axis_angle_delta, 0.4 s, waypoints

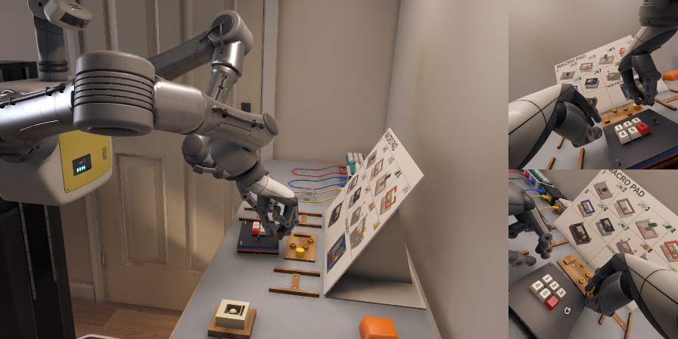R 615 -62 63, -1 0 -100, 95 32 -1, 6, tips 17 39 134, 26 63 136, 7 61 135, -12 47 60. L 575 64 65, 49 -24 -84, -87 -14 -47, 7, tips 17 -39 134, 26 -62 135, 7 -63 135, -11 -44 72. Base. Camera 708 -916 481, -16 94 -30, 98 18 2

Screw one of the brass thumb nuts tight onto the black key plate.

right position: 0.0 -0.1 0.0; gripper: 0.0; thumb: 0.1 1.2 -0.4; index: -0.3 -1.0 -0.4; middle: 0.0 -0.3 -0.1; ring: 0.0 -0.1 0.0
left position: 0.2 -1.7 -0.9; rotation: -0.72 -0.64 0.29 7.1; gripper: 0.7; thumb: 0.0 0.0 0.0; index: 0.0 0.0 0.0; middle: 0.0 0.1 0.0; ring: 0.0 0.0 0.0
base: 0.0 0.0 0.0
